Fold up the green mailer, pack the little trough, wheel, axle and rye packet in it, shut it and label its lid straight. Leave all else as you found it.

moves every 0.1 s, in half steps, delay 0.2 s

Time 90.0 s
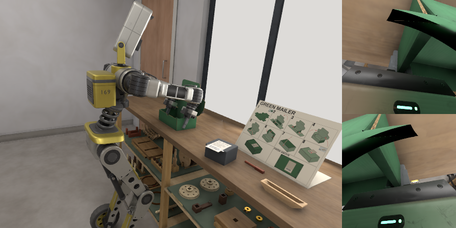C518 R531633591467592479552500415009e537566533 L500633641467592480552500415010e449566659

hold
hold
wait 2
R500500500500500500519 L500500500500500500519
hold
hold
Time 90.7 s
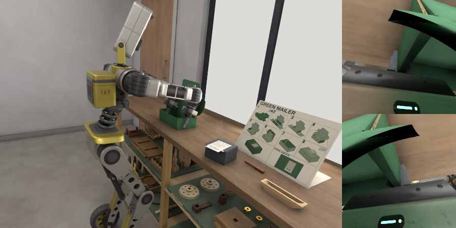C518 R531633592467592479553500415009e536566534 L501633642467592480552500415010e449566659

hold
R502496501501500498500 L500496500501500498500
R501472503506500489500e513474482 L502472501506500489500
R503442503512500481500e524448466 L504444501512498481500
R506420502516500474500 L507422503516500474500
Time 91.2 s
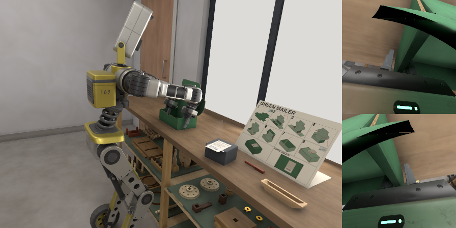C518 R531633592467592479553500415028e537566534 L501633642467592480552500415029e449565659

R510414502520500471500 L509414505520500471505e457448524
R521418489516496474500 L500416511516494474500
R533430470514488480503 L490428515512486479510
R547456443509480488500 L473452520509476488500
R558482421503474497500e517488417 L461474519506468496508
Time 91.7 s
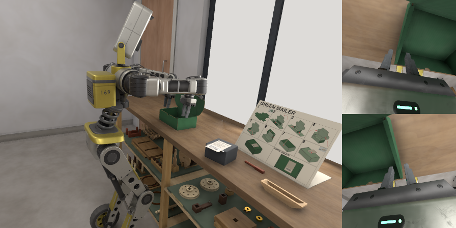C518 R534613592489599493554500416028e543551524 L502613643489599493554500416034e438554665

R561496412500472500500e512494413 L456486520503464499500
R561498412500470500500e506494417 L454488521503462499509
R561498412500470500500 L452488520502462501500
R562496410500470500500 L452486520500462500509
R562498410500470500500 L452486520503462499500
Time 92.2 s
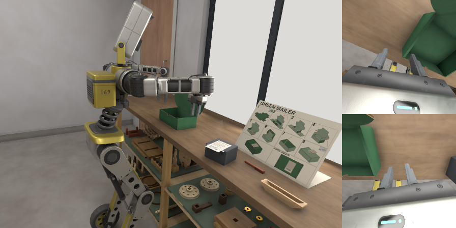C518 R549607572496600497572501430031e546547502 L492605648497600497576501435060e424551668

R559498411500470500503 L451488522503462499508
R561496412500470500500e486498435 L451488522503464499500
R561496412501470498500e483494438 L452488520502464501509
R561496412503470499500 L454488521502462501500
R561496412502470501500 L454488521503462499509
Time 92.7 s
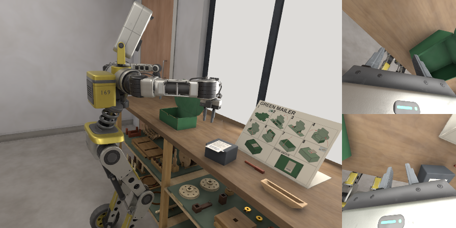C518 R566606548496600496588502453034e544547481 L478601654499600498594501465077e408550669

R561494412500470500500 L452486520503462499500e444492489
R561496412501470498500 L454488519503466499500
R561498412501470498500 L472492513500480500500
R561498412501470498504 L490498505500492500500
R561496412501470498500 L500500500
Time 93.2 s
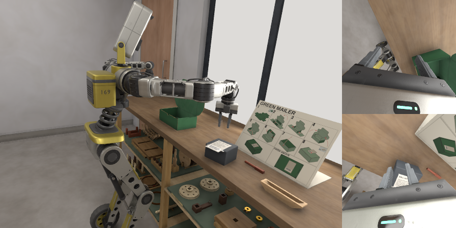C518 R584605521498600498598502482034e539548467 L465598660500600501600500501095e393550666

R561496412501470498508
R561496412500470500500
R561498412500470500500
R561502414501468498500
R556512421501468498500e510502525
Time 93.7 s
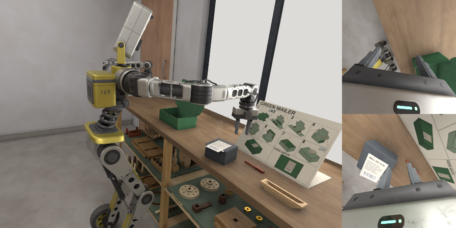C518 R601604497498600498600502510042e538549465 L464598660500600500600500503095e393550666

R540544445501466498500e513514527
R524578471501466498500e510528523
R511600487501468498500e506540517
R503598497501472498500e503540514
R500562500501482498500
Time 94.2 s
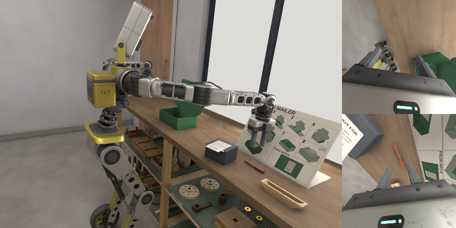C518 R611613482499600500593501536042e540552470 L464598660500600500600500503095e393550666

R501522503
hold
hold
hold
hold
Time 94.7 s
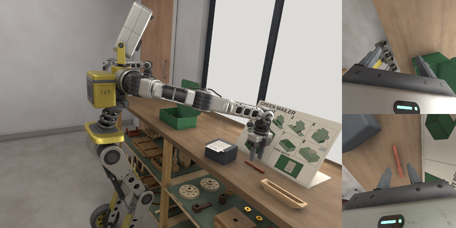C518 R611627482500600500587500549042e541558473 L464598660500600500600500503095e393550666

R500498500
R502496501
hold
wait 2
R497530497500500500496
R496558494500500500492
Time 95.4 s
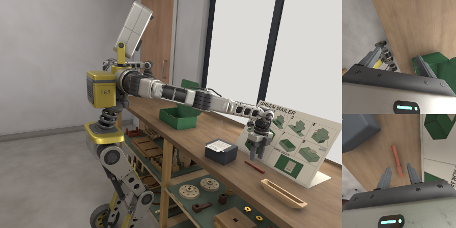C518 R612626482500600500587500548042e541558473 L464598660500600500600500503095e393550666

R498554495
R500534500
R500516500
hold
hold
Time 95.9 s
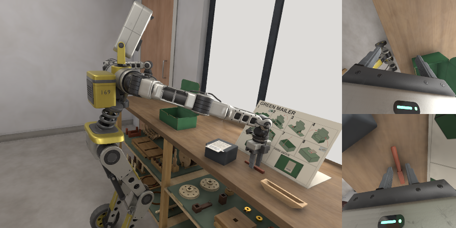C518 R611636481500600500587500548034e541563475 L464598660500600500600500503095e393550666

R500500500500500500474
hold
hold
hold
R500494500
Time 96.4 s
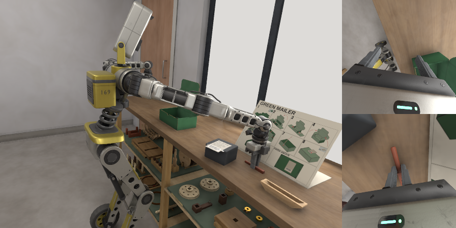C518 R611637481500600500587500549013e541563476 L464598660500600500600500503095e393550666

R500472500
R500448500
R500436500
R500440500
R500464500
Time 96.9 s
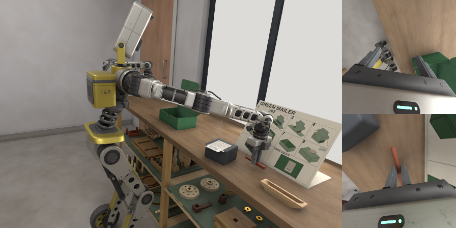C518 R611629481500600500587500549013e541561473 L464598660500600500600500503095e393550666

hold
hold
hold
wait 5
R497456501
R495416507e494458481
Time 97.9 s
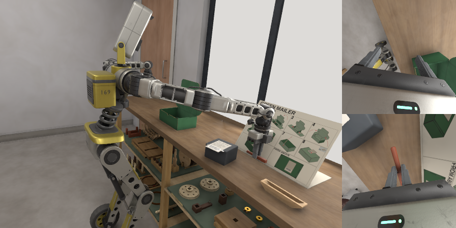C518 R611623481500600500587500549013e541557471 L464598660500600500600500503095e393550666

R478416530500498500500
R459446557
R446476574
R440494584
R437502587
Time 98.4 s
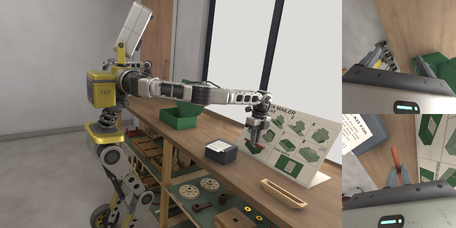C518 R607608488501600500587500549013e538550465 L464598660500600500600500503095e393550666

R437504587
R437504587501498503500e503496508
R436504589e508492514
R436504589
R437504587
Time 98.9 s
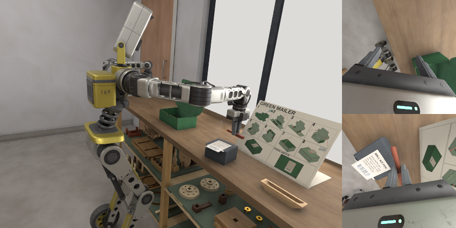C518 R590608510500600500587500550013e536550462 L464598660500600500600500503095e393550666

R439504588
R439504588500498500500
R439504588e519494546
R438504585e519494550
R438502585e518496554
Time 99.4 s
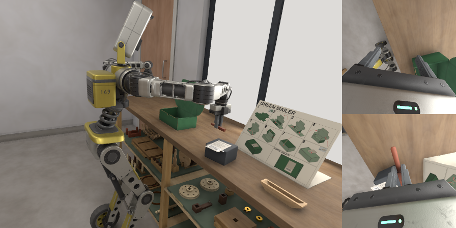C518 R573609534500600500586500550013e540550470 L464598660500600500600500503095e393550666

R437504587e518498565
R439502588502498501500
R439502588
R439504586
R439504586
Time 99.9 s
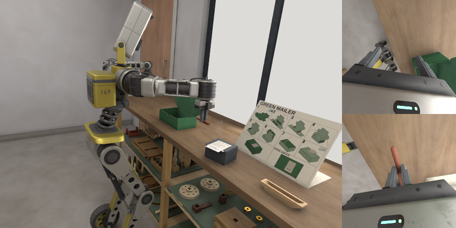C518 R556609558500600500586500551013e545549487 L464598660500600500600500503095e393550666

R437504587500498500500e499494587
R437502587
R438502585
R439502586
R439504588
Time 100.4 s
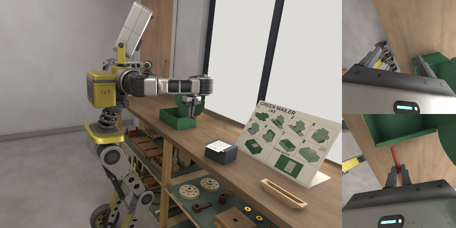C518 R537610584500600500585500552013e545549515 L464598660500600500600500503095e393550666

R437504587
R438504585e460500588
R441508582502498501500
R452536570
R466566549
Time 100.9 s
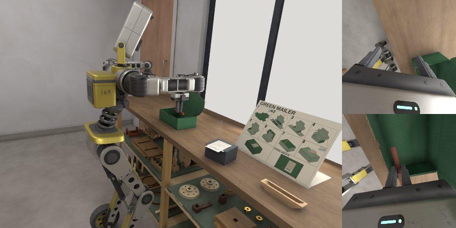C518 R520612607500600500585500552013e535551539 L464598660500600501600500503095e393551666

R483590523501500498500
R495598507
R500580500e490538505
R501550498
R501524498
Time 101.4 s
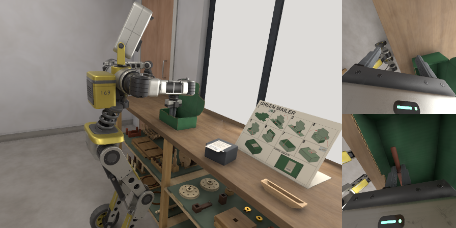C518 R514629616500600500585500553013e529561547 L464598660500600500600500503095e393550666

R501508498500500500513
R502500501
hold
hold
hold
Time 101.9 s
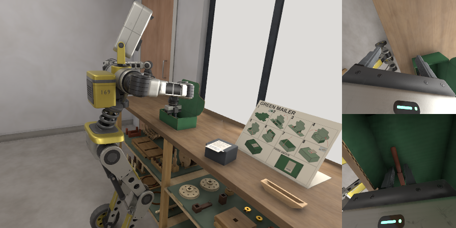C518 R514636616500600500585500553026e528564547 L464598660500600500600500503095e393550666

hold
R500456500
R501410498
R505392491
R510404478e521442478 Le498500499
R527434450496500499500
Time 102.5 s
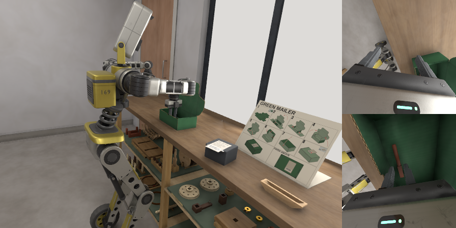C518 R514624615500600500585500553026e530559546 L464598660500600500600500503095e393550666

R544464423493500497505
R553484407491500496500
R553490405491500495500
R553494405491500495500e531482418
R554494403491500496504 Le502500501
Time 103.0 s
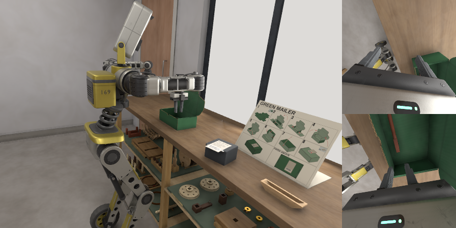C518 R524611598503600496585500553031e539549533 L465598660500600500600500503095e393550666

R553494405491500496500
R553492405491500495500
R553494405491500496500
R555492405491500496505
R553492405491500495500
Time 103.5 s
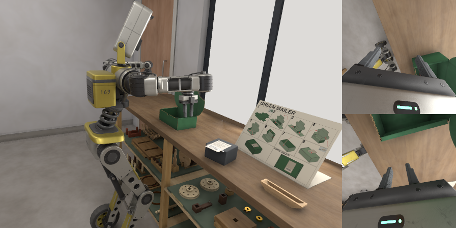C518 R539609572508599489585499553035e546545510 L464598660500600500600500503095e393550666

R553492405491500495500
R553492405491500495500
R553492405491500496504e485492426
R553492407491500496500e482492429
R553492407491500495500e479498432
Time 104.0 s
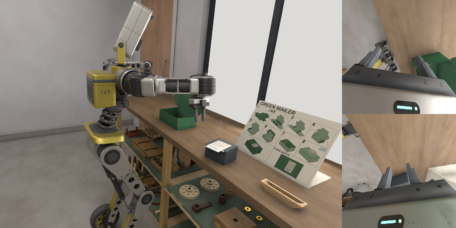C518 R553607546512598481585500553044e545545487 L464598660500600500600500503095e393550666

R553496405491500495500e475502431
R553498405491500495504e474504439
R553504405491500495500
R553510407491500495500
R553516407491502495500
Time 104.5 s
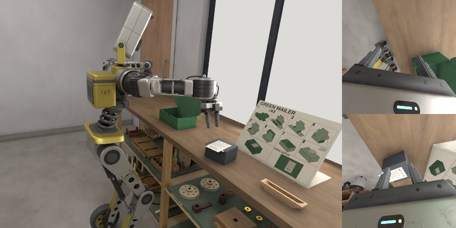C518 R568605521516595474585500553048e539544468 L464598660500600500600500503095e393550666

R553518407493502495505
R553518407493500495500
R553518407491500495500
R553516407491500495500
R553516407491500495504e479502477
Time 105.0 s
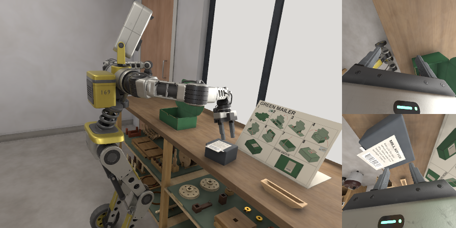C518 R584610493520592467585500552053e530549454 L464598660500600500600500503095e393550666

R551516406491500495500e484500481
R552516408492500493500
R553518407492500493500
R553518407493500495505
R553516407493500495500
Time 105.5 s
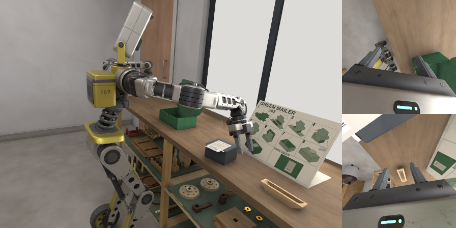C518 R596614470524589461585500552057e527550450 L464598660500600500600500503095e393550666

R554516409491500495504
R554516409491500495500
R554516409492498493500
R554516409494500493500
R551514417494500493500e532516540
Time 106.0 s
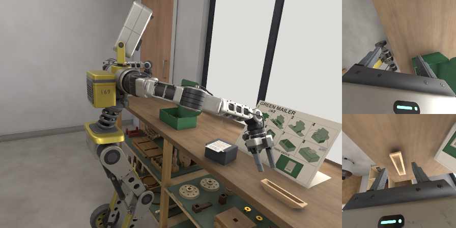C518 R611619444527585454585501552066e528552451 L464598660500600500600500503095e393550666

R532508450e523508530
R512500485
hold
R501502503498500499500
hold
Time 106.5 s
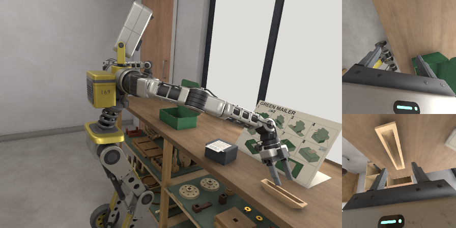C518 R619621430530582452585500552066e534554458 L464598660500600500600500503095e393550666

hold
R498524499
R497548497500502500494
R497558497
R500552500
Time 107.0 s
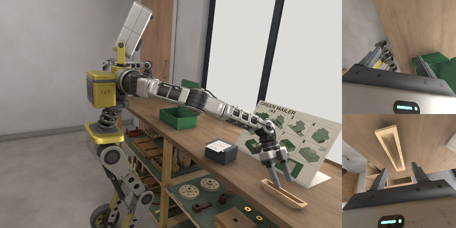C518 R619625430530582451585500552066e534555458 L464598660500600500600500503095e393550666

R499538502
R500524500
R500510500
hold
R500500500
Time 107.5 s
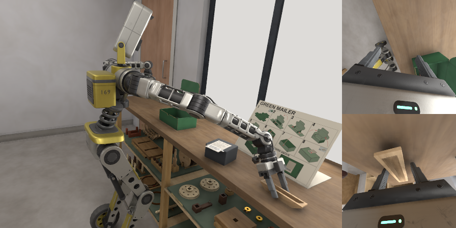C518 R619636429530582450586500552060e536562463 L464598660500600500600500503095e393550666

R500500500500500500471
hold
R500500500
hold
R500496500
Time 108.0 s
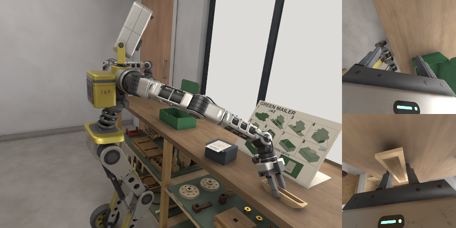C518 R619636429530582451586500552035e536562463 L464598660500600500600500503095e393550666

R500474500
R500448500
R498436499
R498440499
R500462500
hold
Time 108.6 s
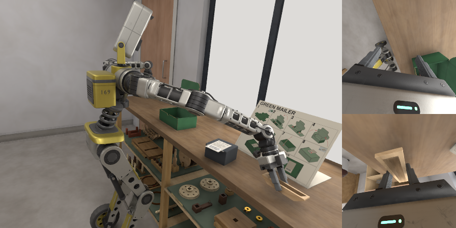C518 R618627429530582451586500552035e534557459 L464598660500600500600500503095e393550666

hold
hold
R500456500506502502500
R499412502511504504500
R497392503515506506500
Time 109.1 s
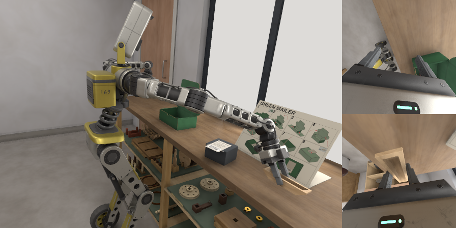C518 R618621429529582451586500552035e533555457 L465598660500600500600500503095e393550666

R496396505515508506500e504464506
R487406517515508506500e497460501
R475418531515506506500
R454448553514506508500
R439480575512506507500
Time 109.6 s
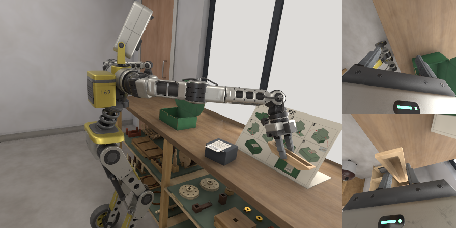C518 R616594432523589461589498546035e532546456 L464598660500600500600500503095e393550666

R431500585513506505500
R431504587515508506500
R431504587514508508500
R431502587514506508500
R431502587515506506500
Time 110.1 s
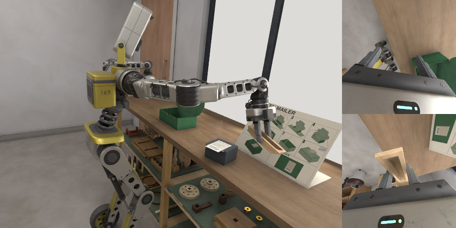C518 R600590453516595472591497541035e523546446 L464598660500600500600500503095e393550666

R431504587515506506500 L500500500
R430504589514506508500
R430502589514506508500
R430502589515506506500
R431502587515506506500
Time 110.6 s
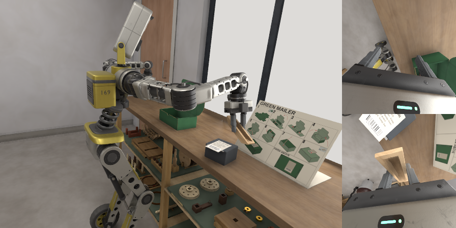C518 R581590476510598483593496536035e519549442 L465598660500600500600500503095e393550666

R431504587514506508500
R430504589514506508500e507490509
R429502591515508506500e511488511
R430500589515508506500e514486514
R430502589514506508500
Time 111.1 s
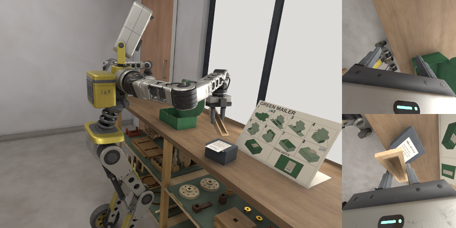C518 R561590501504600497596497529035e520547443 L465598660500600500600500503095e393550666

R432508588514506508500
R442536574517506506500
R458566555519508507500
R476590529519508507500
R491594514515506506500
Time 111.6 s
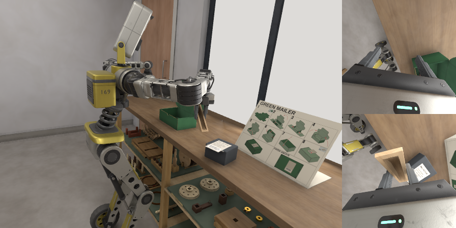C518 R546595520500600508597498524035e524545447 L464598660500600500600500503095e393550666

R496564505509504504500
hold
hold
hold
B499500501
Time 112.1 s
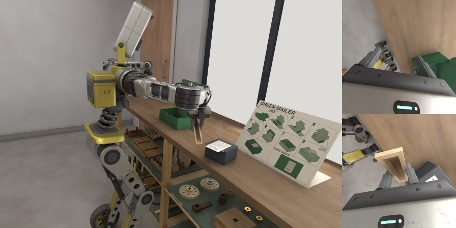C518 R544610523497599517598500520035e523549445 L464598660500600500600500503095e393550666

B499500508
B500500520
B501500535
L499500502 B500500548
R499500502 L497500501 B500500558
B500500566
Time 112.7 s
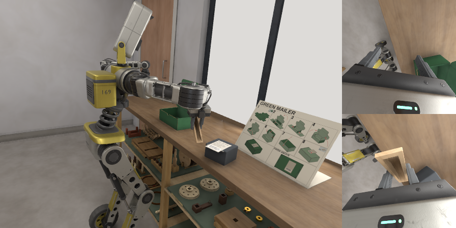C518 R545610529496598517597500526035e528549450 L458598662500600500600500509095e386550663

R499500502500498500500 B500500572
B500500574
L498500499 B500500573
B500500568
B500500561
